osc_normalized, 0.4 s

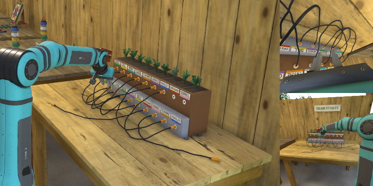R 598 508 987, 43 49 -76, -76 65 -1, 30. Base. Camera -48 -1141 1547, 43 84 -32, 90 -44 5

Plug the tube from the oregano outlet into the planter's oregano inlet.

[-0.424, 0.295, -0.093, 0.003, -0.001, 0.459, 0.45, 0.000, 0.000, 0.000]
